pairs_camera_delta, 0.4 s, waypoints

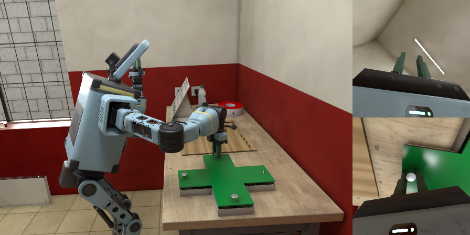R 197 178 1242, 4 95 31, 40 27 -88, 24. L -273 -411 1757, 0 -97 -25, -55 21 -81, 30. Base. Camera 635, -5 -95 -32

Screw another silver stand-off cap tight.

R: position x=+2 y=-1 z=+0 rotation rx=+1.8 ry=+47.1 rz=+15.1 grip=-24 | L: position x=+1 y=-1 z=+0 | base forward=+0 left=+0 turn_left=+0.0
